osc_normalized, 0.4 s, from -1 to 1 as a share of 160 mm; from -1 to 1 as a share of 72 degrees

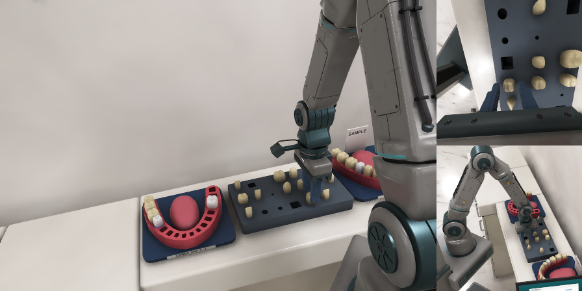R 309 -251 68, 0 0 -100, 73 -68 0, 35. Base. Camera 78 379 627, 54 -66 -52, -81 -58 -11

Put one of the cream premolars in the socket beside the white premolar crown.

[-0.001, 0.000, -0.100, 0.000, 0.000, 0.000, 0.36, 0.000, 0.000, 0.000]
